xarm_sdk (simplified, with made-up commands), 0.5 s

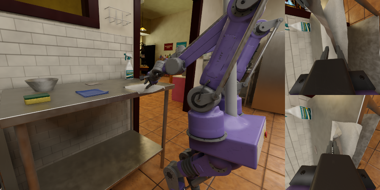R 375 -37 1002, 77 0 -64, -64 0 -77, 2. L 363 99 932, 76 -38 -53, -57 0 -82, 25. Camera -283 774 1102, 69 -68 -25, -70 -71 2
right.set_servo_cartesian([374.5, -37.0, 1002.0, -129.7, 0.1, -90.0])
right.set_gripper_position(19)
left.set_servo_cartesian([363.3, 98.6, 932.4, -122.8, -12.4, -108.4])
left.set_gripper_position(264)

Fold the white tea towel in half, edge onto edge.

right.set_servo_cartesian([368.1, -40.2, 994.1, -129.8, 0.1, -90.0])
right.set_gripper_position(0)
left.set_servo_cartesian([363.6, 148.1, 931.4, -122.8, -12.4, -108.3])
left.set_gripper_position(232)
